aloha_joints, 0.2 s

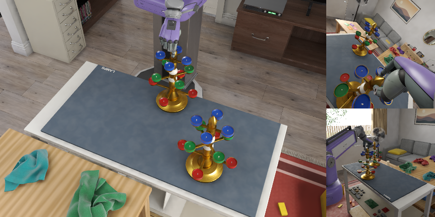R joints -41 105 18 -12 -69 20, 512 374 312, 0 1 -100, 93 37 0, 6, tips 15 28 122, 15 66 123, 7 32 72, -8 28 66, -17 31 57. Torso joints 686. Base. Camera 1416 889 1163, -55 -35 -76, -53 85 0
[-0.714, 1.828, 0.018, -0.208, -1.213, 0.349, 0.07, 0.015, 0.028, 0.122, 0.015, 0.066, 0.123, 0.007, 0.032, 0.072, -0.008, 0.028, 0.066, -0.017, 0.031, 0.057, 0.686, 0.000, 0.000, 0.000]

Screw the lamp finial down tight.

[-0.807, 1.815, 0.044, -0.493, -1.406, 0.883, 0.00, 0.018, 0.043, 0.117, 0.018, 0.050, 0.119, 0.007, 0.032, 0.070, -0.008, 0.028, 0.063, -0.016, 0.031, 0.057, 0.686, 0.000, 0.000, 0.000]
